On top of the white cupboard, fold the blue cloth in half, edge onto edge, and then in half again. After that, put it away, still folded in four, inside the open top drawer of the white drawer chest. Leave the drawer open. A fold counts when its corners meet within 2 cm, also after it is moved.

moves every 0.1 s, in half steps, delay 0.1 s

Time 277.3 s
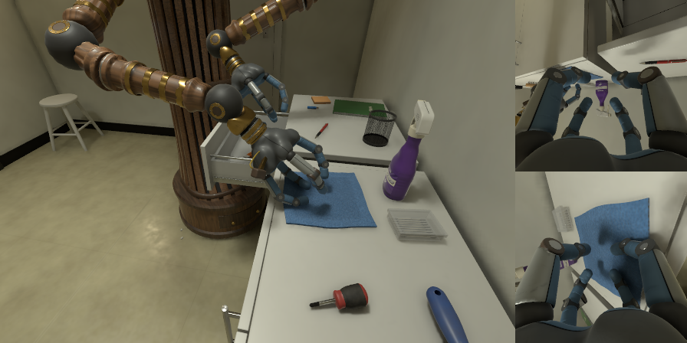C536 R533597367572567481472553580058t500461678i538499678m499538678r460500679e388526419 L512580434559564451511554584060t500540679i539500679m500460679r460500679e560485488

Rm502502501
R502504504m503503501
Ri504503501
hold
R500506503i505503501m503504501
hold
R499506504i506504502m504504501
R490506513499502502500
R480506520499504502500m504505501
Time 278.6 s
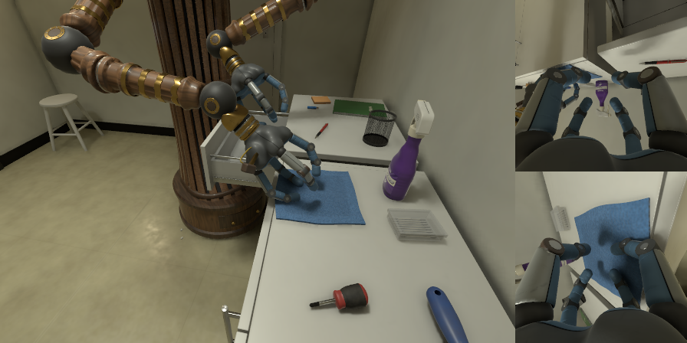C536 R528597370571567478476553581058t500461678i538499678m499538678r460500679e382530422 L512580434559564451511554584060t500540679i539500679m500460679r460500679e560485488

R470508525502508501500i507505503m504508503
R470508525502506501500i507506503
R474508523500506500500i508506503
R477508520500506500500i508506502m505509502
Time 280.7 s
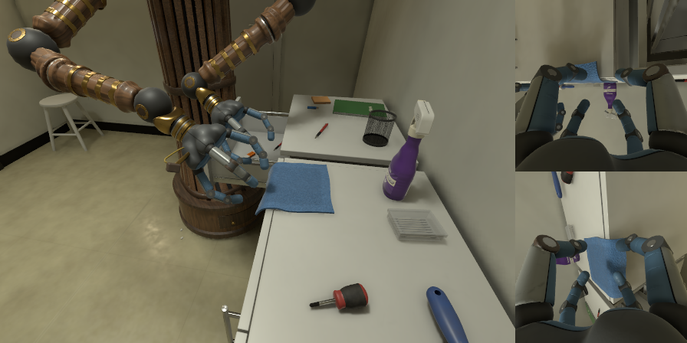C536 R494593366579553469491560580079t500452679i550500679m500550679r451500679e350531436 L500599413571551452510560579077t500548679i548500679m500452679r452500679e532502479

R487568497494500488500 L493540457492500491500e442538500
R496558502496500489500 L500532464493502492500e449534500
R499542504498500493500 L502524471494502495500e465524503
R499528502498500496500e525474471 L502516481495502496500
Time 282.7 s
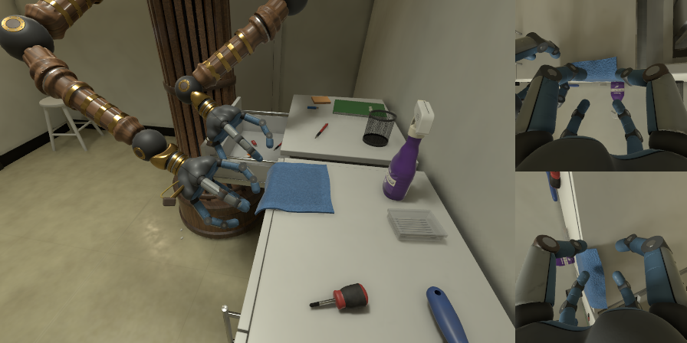C536 R491610365584543467498563577078t500452679i549500679m500549679r451500679e353524429 L499595402570554452508560580077t500549679i548500679m500452679r452500679e526502477

L563462475510498516500e566464514
L577486467509500512500e554482515
L582496463507500511500e550488517
L582496463505500509500e545492517
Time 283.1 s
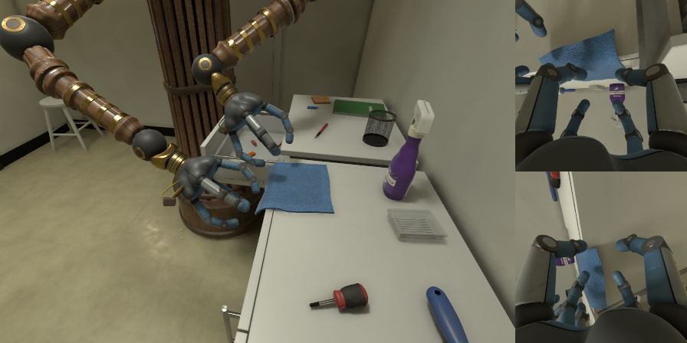C536 R491610365584543467498563577078t500452679i549500679m500549679r451500679e353524429 L514589395563565458501554584077t500549679i548500679m500452679r452500679e541493480

L580496466505500509500e540494517
L580498466505500509500e536498518
L576500465504500511500e530500516
L568504469504500511500e520504510
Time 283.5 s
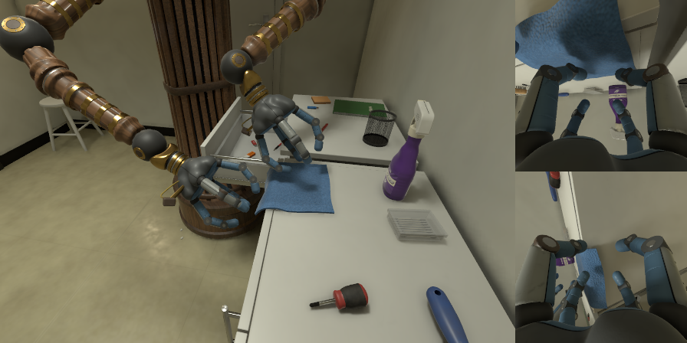C536 R491610365584543467498563577078t500452679i549500679m500549679r451500679e353524430 L531589387559571461497550587077t500549679i548500679m500452679r452500679e551491484

L548520474e502518504
L527530478
L513530487500502500500
L506520492
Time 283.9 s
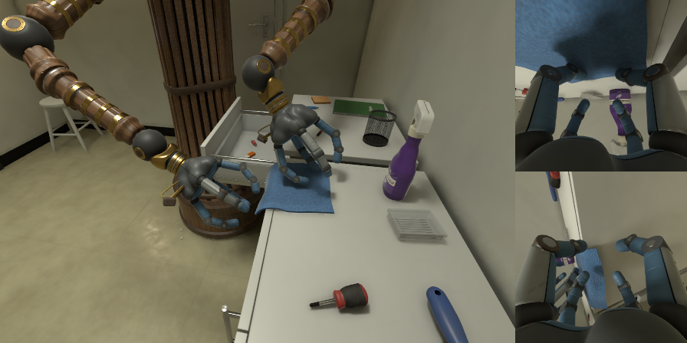C536 R491610365584543467498563577078t500452679i549500679m500549679r451500679e353524429 L540594380556574463495547588077t500549679i548500679m500452679r452500679e553494485

L501510498
L500506503
L504504501500502500500i502501500
L508504499500504500500t500503501
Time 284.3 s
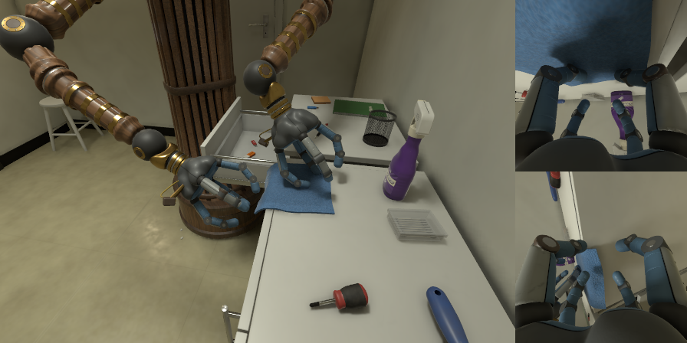C536 R491610365584543467498564577078t500452679i549500679m500549679r451500679e353524429 L541596379555574463496547588075t500546678i547499679m500452679r452500679e551496485

L513504500497506500500
L512504501497506500500t500504501i503501501
L512504501498506499500i503501501
L510500503500506500500t500505502i503501501
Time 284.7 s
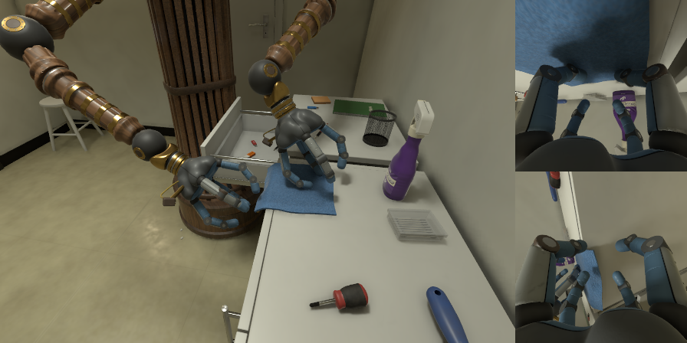C536 R491610365584543467498563577078t500452679i549500679m500549679r451500679e353524429 L543596378553574460500547588075t500546678i547499678m500452679r452500679e554495486

L508486506500504500500t500505502i503502501
L500470513t500505502i503502501e508478499
L473464527495498496500i501501500
L446468539495498493500t500499499i499499500
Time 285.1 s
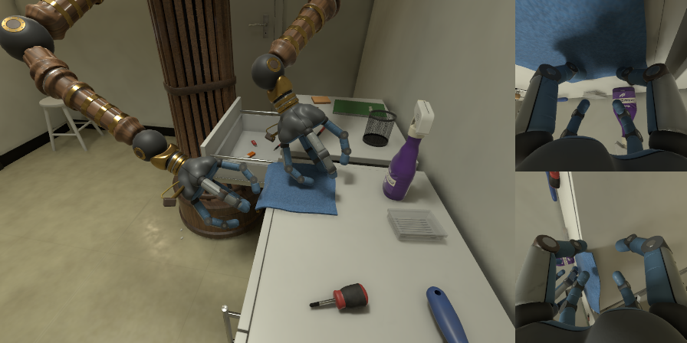C536 R491610365584543467498563577078t500452679i549500679m500549679r451500679e353524429 L543592380553574459502548588080t500551680i550501679m500452679r452500679e557492487

L427482544495496491500t500497499e473498486
L420492544493496489500e456506475
L414500544495496491500i499500500e450512476
L417500544495496491500e447518476
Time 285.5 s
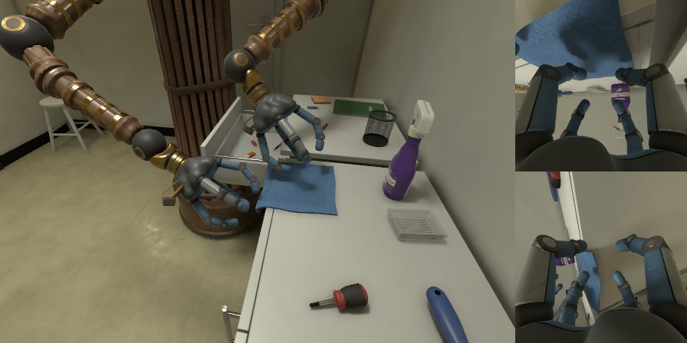C536 R491610365584543467498563577078t500452679i549500679m500549679r451500679e353524429 L527589389558568456503552585077t500549679i549500679m500452679r452500679e553490485

L417498544495494491500e443518478
L416502546495496491500e440520479
L417504544493496489500e435522479
L422514541493496489500e426534480
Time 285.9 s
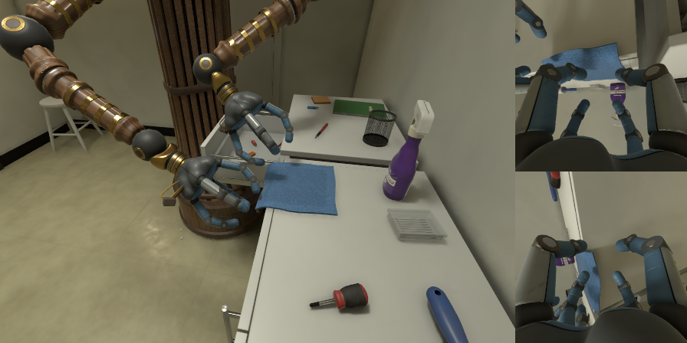C536 R491610365584543467498563577078t500452679i549500679m500549679r451500679e353524429 L509589399564562455504556583077t500549679i549500679m500452679r452500679e542493480

L447542525490496484500e423548488
L474570510488498480500e420566495
L490572503488500483500e430566501
L497562500490500487500e442556505
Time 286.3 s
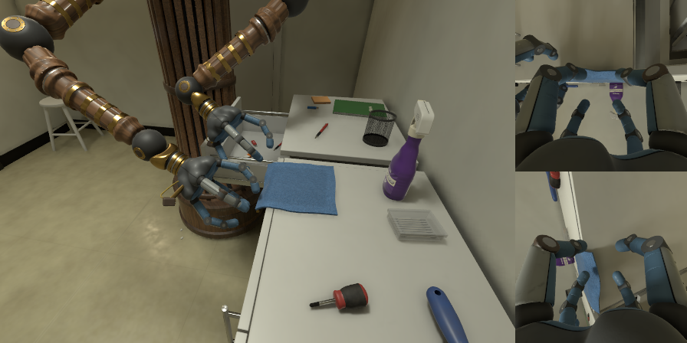C536 R491610365584543467498563577078t500452679i549500679m500549679r451500679e353524429 L499600403572550452510561579077t500549679i549500679m500452679r452500679e526503478

L500546500493500489500
L499532502493502492500
L502516501
hold
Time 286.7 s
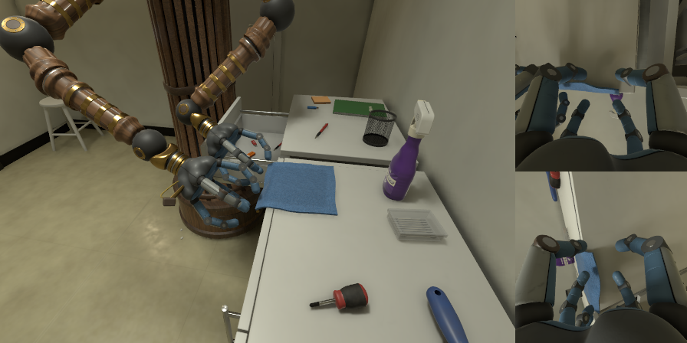C536 R491610365584543467498563577078t500452679i549500679m500549679r451500679e353524430 L499609402575542449515565575077t500549679i549500679m500452679r452500679e516513479

L500498503500500500500
hold
R503498502t500502500i498500500m500497500r503500500 L503498502t500496500i497500500m500504500r502500500
R519496502t500505500i496500500m500494500r505500500 L517498501t500494500i494500500m500506500r505500500
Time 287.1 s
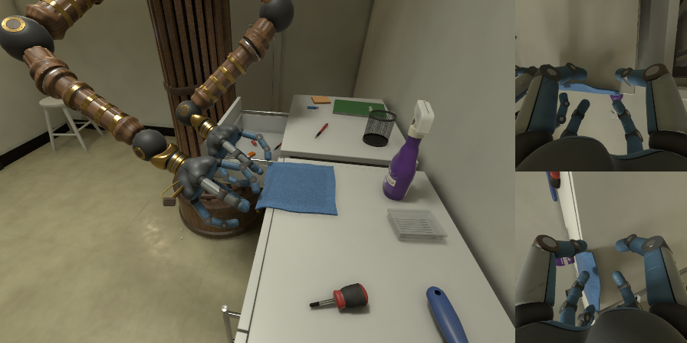C536 R491610365584543467498563577078t500452679i549500679m500549679r451500679e353524429 L499609402575542449515565575077t500548679i548500679m500452679r452500679e516514479

R534496502i496500500r505500500 L533496500t500494500
R543496501t500504500i496500500m500494500r505500500 L543494501t500494500i494500500m500506500r505500500
R543492501t500504500i496500500m500494500r505500500 L543492501502500501500t500494500i494500500m500506500r505500500e530486501
R533484500500502503500t500504500i496500500m500494500r505500500 L533486500502500504500t500494500i494500500m500506500r505500500
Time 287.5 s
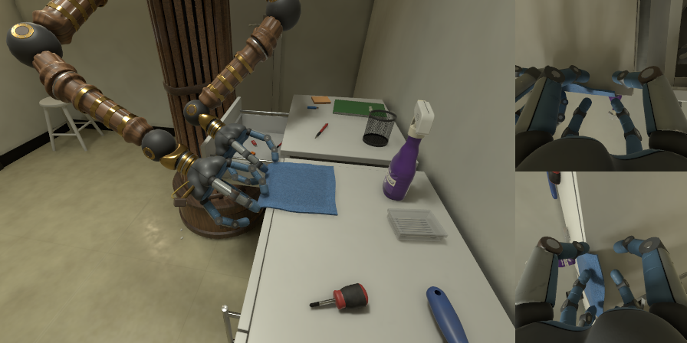C536 R498610364584543468497563577065t500457679i544500679m500542679r457500679e357528429 L506608402575542449515564575062t500540679i542500679m500459679r457500679e521513480

R520480500502502507500t500504500i496500500m500494500r505500500 L521478499503500505500t500494500i494500500m500506500r505500500
R507484501t500504500i496500500m500494500r505500500 L509484502t500494500i494500500m500506500r505500500
Rt500504500i496500500m500494500r505500500 Lt500494500i494500500m500506500r505500500
Rt500504500i496500500m500494500r505500500 Lt500494499i494500499m500506499r505500500
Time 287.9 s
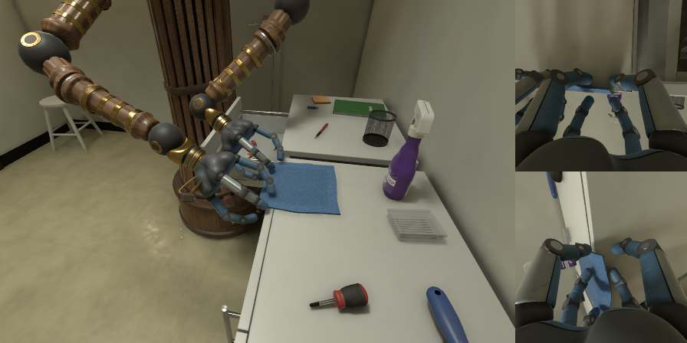C536 R502607363582546467496562578052t500463679i539500679m500535679r463500679e359533432 L509606402574545450513563576047t500533679i534500679m500466679r463500679e527508480

Rt500504500i496500500m500494500r505500500 Lt500494499i494500499m500506499r505500500
Rt500504500i496500500m500494499r505500499 Lt500495500i495500500m500506500r505500500
Rt500504500i496500500m500494499r505500499 Lt500496500i496500500r505500500
Rt500504500i495500500m500494500r505500500 Lt500495500i495500500m500505500r505500500
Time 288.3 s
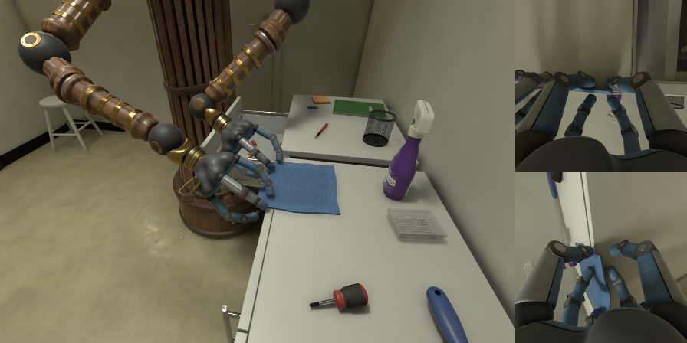C536 R502607363583546467496562578040t500468679i535500679m500528679r469500679e359533432 L509606402574546450513563577034t500527679i528500679m500473679r469500679e527508480

Rt500504500i495500500 Lt500495500i495500500m500506500r505500500
Rt500504500i495500500m500495500r505500500 Lt500495500i495500500m500506500r505500500
R502498504t500504500i495500500m500494500r506500500 Lt500495500i495500500m500506500r505500500
Rt500504500i495500500 Lt500494500i495500500m500506500r505500500
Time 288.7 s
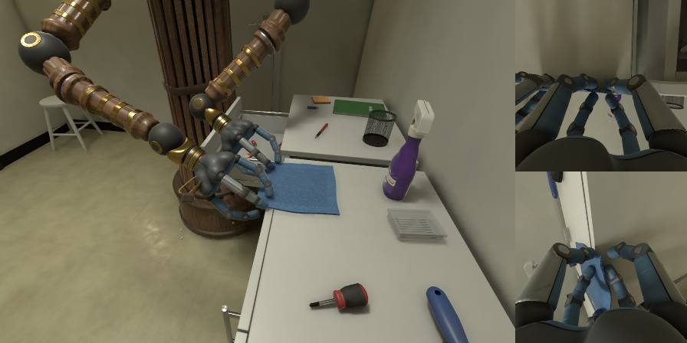C536 R502607364583546467496563578029t500473679i529500679m500522679r473499679e359533432 L509606402574546450513563577023t500521679i522500679m500479679r475500679e527508480

Rt500505500i495500500m500494500r507501499 Lt500494500i495500500m500506500r506500500
Rt500505500i495500500m500494500r508501499 Lt500494500i494500500m500506500r506500500
Rt500505500i495500500m500494500r503501499 Lt500493499i494500499m500507499r506500499
Rt500505500i495500500m500494499 Lt500493499i494500499m500508498r507500499
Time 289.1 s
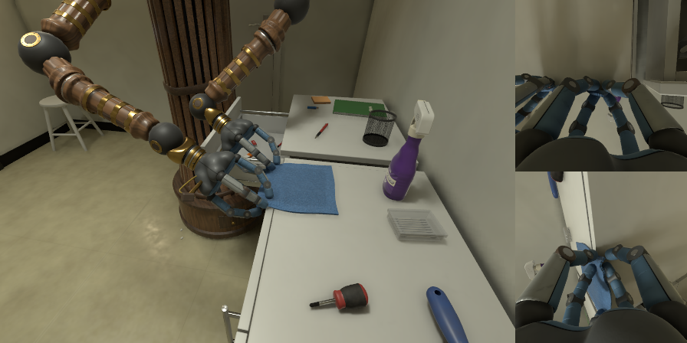C536 R502606364583546467496563578017t500479679i523500679m500515680r476499681e359533432 L509606402574545450513563576011t500515680i517500679m500484681r480499680e527508480

Rt500505500i495500500m500493499 Lt500494499i494500499m500509498r507501499
Rt500506500i494500500m500494500 Lt500493499i494499499m500504498r507501499
Rt500501499i494500499m500493501 Lt500492499i493499499r503502499
R502502504i494500500m500493501 Lt500498498i492499498r503502498
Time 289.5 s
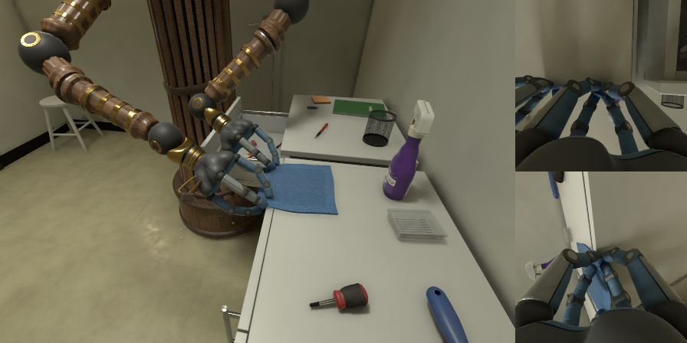C536 R502606363583545467497563578006t500483680i517500679m500508680r475500680e359533432 L509605402574545450513563576006t500511681i513501680m499485682r483497681e527508480

Ri494500500 Lt500499498i491499500
Ri494501500m500496499 Li491499500
R502498504i492501499 L504496501t500497498i490500498m502506497r505503498
R492486507500500503500i490501500 L495484503500500500500t500485491i477500483m502523486r521502488
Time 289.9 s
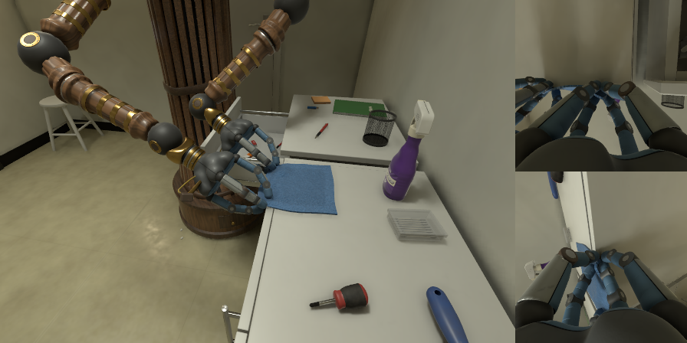C536 R501606364583546467496563578004t500481679i514499681m499504681r475499680e359533432 L509605402574545450513563576007t500511680i511500684m497484681r483498680e527508480

R478470508i489501499 L479470507500500503500t500474482i461500467m503539472r536502474
R454460513t500505497i483501493m502490495r511501495 L453462511t500470479i458499462m503542467r540502469
R431458517500500503500t500517490i469501476m503471482r527500484e438452505 L428460517502498501500t500476485i464499472m503534476r531504478e457486487
R414464519t500527482i456501460m503455466r541500471e430434501 L413466520t500483490i473499481m503526484r523504486e441492484
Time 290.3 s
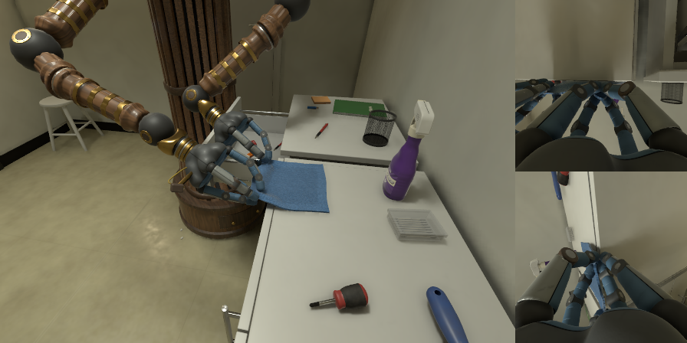C536 R494600365582547467496562578002t500483678i510499683m497504681r476499680e352532434 L502599403573547450512563577002t500509679i510501681m497488679r487496678e527506479

R408470519t500529480i453502455m503451459r545501466e432416495 L408472519t500484491i474499482m503524485r521504487e437500489
R411470519i453503458m503452460e437402489 L413472520t500482489i471499480m503527483r524504485e438502492
R420460518e447392486 L424460519t500483490i472499481m503526484r523504486e446492491
R452440513e461410487 L453440514t500482489i471499480m503527483r524504485e473474492
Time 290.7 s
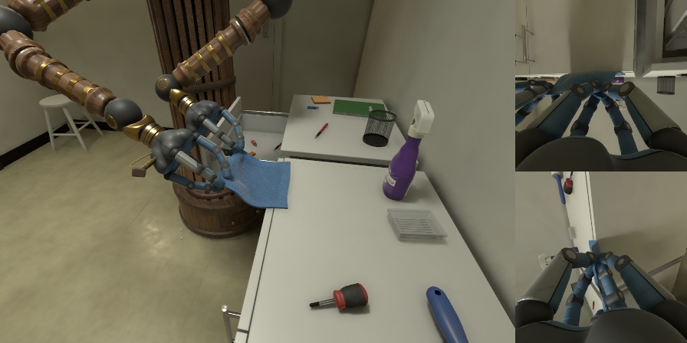C536 R474594369581548467495562578000t500484677i509497681m497502680r478498679e336519438 L482593407573547451511563577003t500509679i510501682m497487680r486496679e514504476

R491426505e482444491 L491428505t500483490i472499481m503526484r523504486e507460491
R544450496e518504486 L542452495t500480488i469500478m503529481r526504483e541468497
R584484487e556550478 L581484488t500477485i465500474m503533477r530504479e560482504
R599504481e574564474 L599506484t500475483i461500469m503537473r534504475e567490509
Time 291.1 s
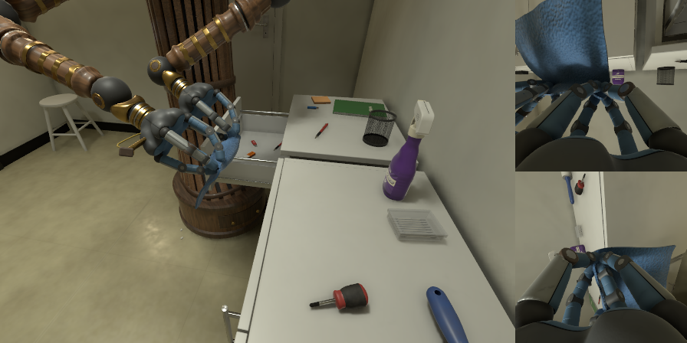C536 R476582369582548468495562578000t500484677i509497681m497502680r478498679e331512439 L484581407573547451511563577002t500509679i510500681m497487680r486496679e516497474

R596508481e577562477 L599510484t500478485i465500474m503533477r530504479e564492512
R592506486e579556478 L594508487t500475483i461500469m503537473r533504475e560492514
R591504485e583548479 L592506486t500472480i458500464m503540468r537504471e559492516
R591504485e587540477 L595506486t500470477i454500460m503544464r540504467e558492517
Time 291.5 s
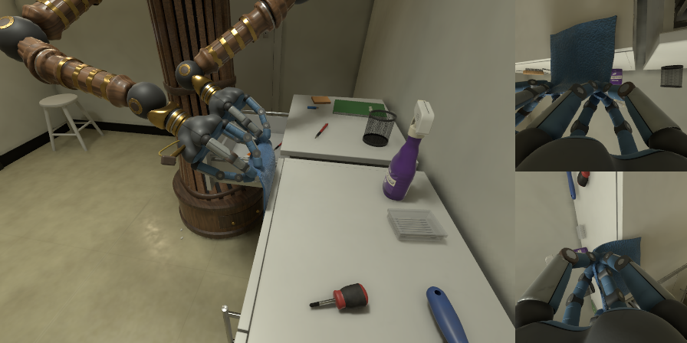C536 R498584364582548468494562579000t500484677i509497681m497502680r478498679e347525433 L506583402573547451511563577002t500509679i510500681m497487680r487496678e531494477

R594506485498502499500e590532477 L596506484t500468476i453500458m503545462r542504465e556490519
R595506483e593526476 L598506486e555492521
R595504483e594520477 L596506484e552492521
R591504485e593514479 L595506486e548494520
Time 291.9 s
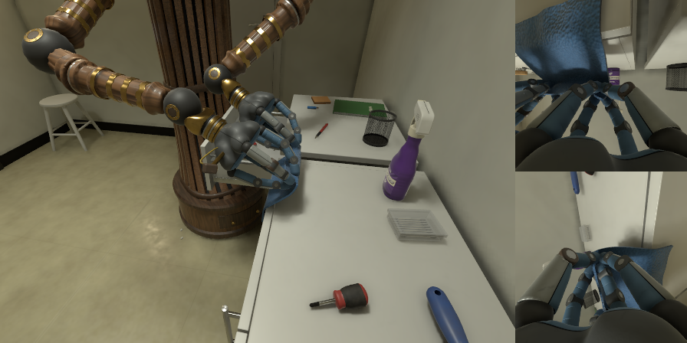C536 R519586360582548468494562578000t500484677i509497681m497502680r478498679e366531427 L527585398574547451511563577001t500508679i510500681m497487679r487496678e544492481

R585504486e590508482 L588504488e544496519
R564508490500502500500e574502487 L566508491e530502516
R537514496500502503500e550500491 L539516495502502504500e517508511
R503514502500502503500e518500496 L506518502
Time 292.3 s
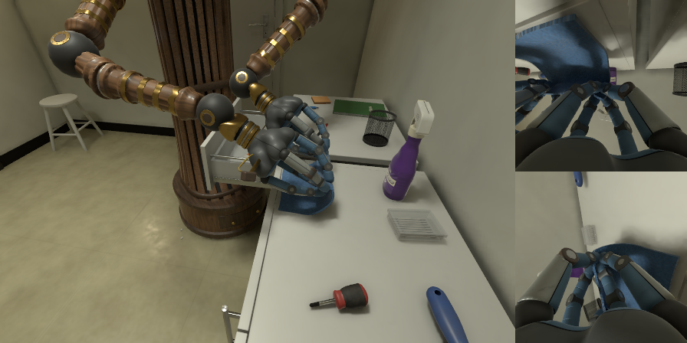C536 R536589357581549468494561579000t500484677i509497681m497502680r478498679e384532423 L543587394573548451511562577001t500508679i510500681m497487679r487496678e553491485

R481512505500500503500e497500500 L482514506502500504500
R482506504500500503500e496498499 L481508505
hold
R500498503
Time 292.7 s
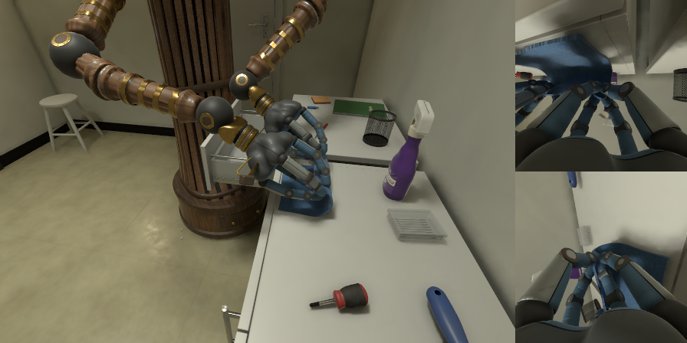C536 R534591357580550468493561579000t500484677i509497681m497502680r478498679e385533423 L541590395572550452510562578001t500508679i510500681m497487679r487496678e553492485

hold
hold
R481500508500498503500 L481500508502498501500
R463502512501498506500 L462500513503496505500
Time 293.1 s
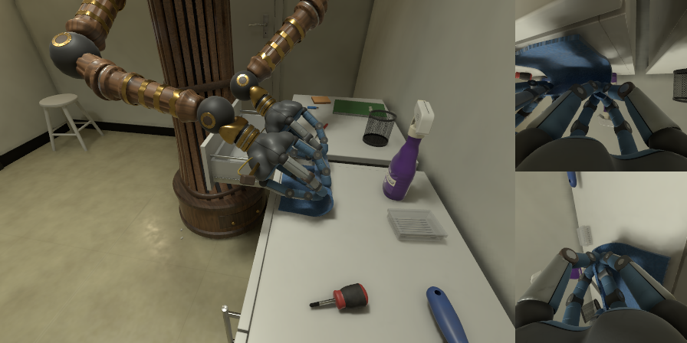C536 R534592357580551469493561579000t500484677i509497681m497502680r478498679e385533423 L541590395572550452510562578001t500508679i510500681m497487679r487496678e553492485

R454502513502496507500 L450502514503496505500t500471479i455500462m503543466r539504469
R453504514504496508500 L449504516503496505500t500476483i462500470m503536473r533504476e473510489
R454508513504496508500 L450510514505498507500t500478486i466500474m503533477r529504480e475508490
R457512512504498508500 L457510512504498508500t500481488i470500478m503529481r525504483
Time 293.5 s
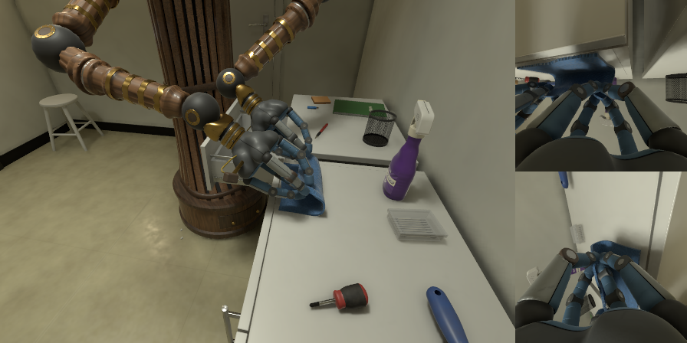C536 R523593360578555471488559580000t500484677i509497681m497502680r478498679e377529422 L530592398571555455505559580002t500509679i510500681m497487680r487496678e549494483

R467512510502498507500 L466512511502498507500t500478486i465500474m503533477r529504480
R478510508 L477510507502498504500t500475483i461500470m503537473r533504476
R488506506502500504500 L488506506t500472480i457500465m503540469r537504471
L496502505502500501500t500470477i454500460m503544464r540504467
